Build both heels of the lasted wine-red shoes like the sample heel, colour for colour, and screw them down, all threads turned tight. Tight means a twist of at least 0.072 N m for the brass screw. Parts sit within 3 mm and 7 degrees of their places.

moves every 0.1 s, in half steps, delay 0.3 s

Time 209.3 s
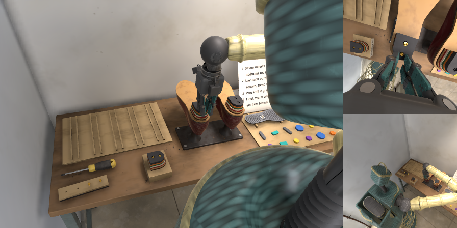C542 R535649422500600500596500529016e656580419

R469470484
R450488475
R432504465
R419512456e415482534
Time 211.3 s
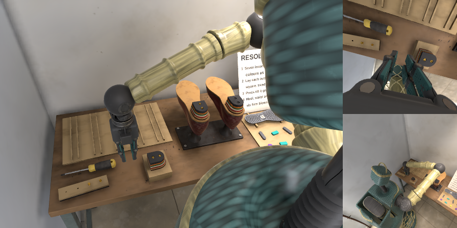C542 R466672384501600500596499529023e570580435

R428546463e419534478
R436542466e427532477
R446536472e443526480
R457528479e455522483
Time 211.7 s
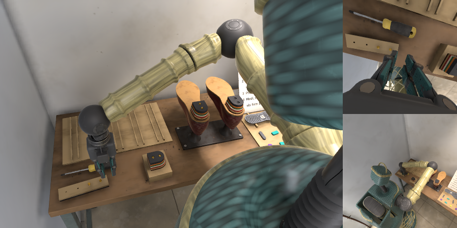C542 R449683375501600500596499529023e549587431

R469520484e469518488
R481512491
R490506495
R496502498
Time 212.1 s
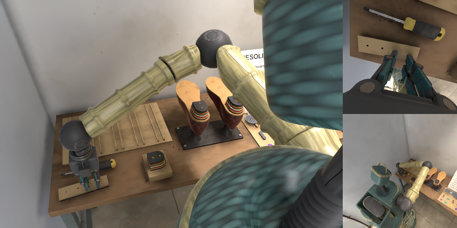C542 R437692368501600500596499529023e535593426

hold
hold
R500498500
hold
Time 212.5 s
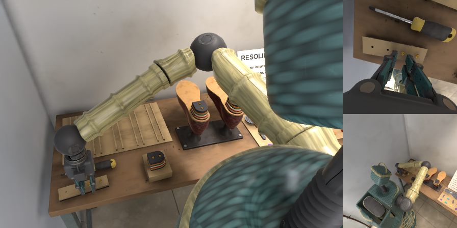C542 R434693367500600500596500529023e532595425

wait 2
R502498500
hold
R500500500
hold
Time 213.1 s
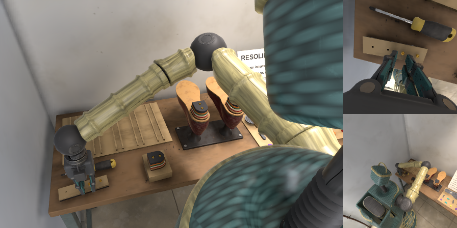C542 R434693367500600500596500529023e532595425

hold
R500508500
R502516500
R502518500
R500514500
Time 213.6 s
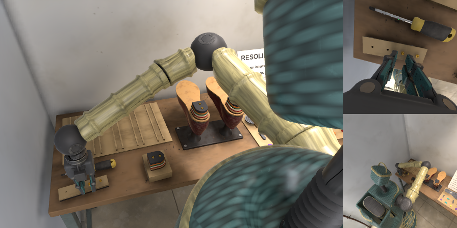C542 R434693367500600500596500529023e532595425

R500508500
hold
R500500500500500500484
hold
